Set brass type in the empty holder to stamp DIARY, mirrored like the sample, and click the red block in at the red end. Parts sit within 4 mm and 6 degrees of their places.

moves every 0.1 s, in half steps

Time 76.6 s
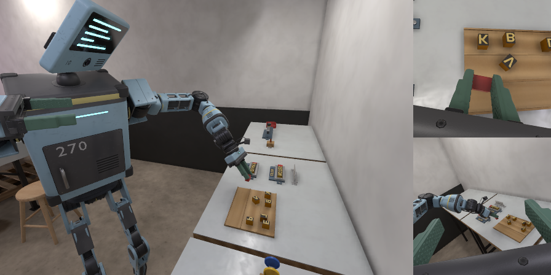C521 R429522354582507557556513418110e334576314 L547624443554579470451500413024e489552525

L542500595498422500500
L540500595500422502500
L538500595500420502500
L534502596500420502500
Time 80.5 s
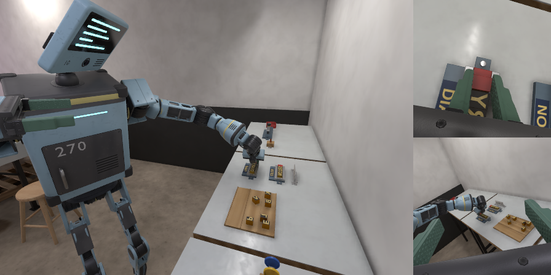C521 R429523354582507557556513418110e334577314 L566639503522578559594499466024e494569509

L498500500
L498498500
hold
hold
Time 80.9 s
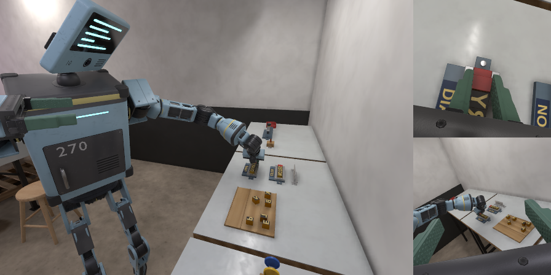C521 R429522354582507557556513418110e334576313 L566639503521578558594500466024e494568510

hold
hold
L500500500500500500500
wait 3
L498500500500500500512
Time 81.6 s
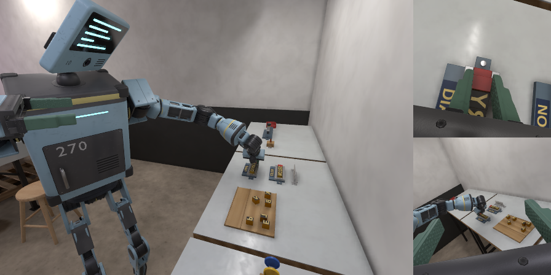C521 R429522354582507557556513418110e334576313 L566639503521578558594500466024e494568510

hold
L500500500
hold
L500496500498500500500
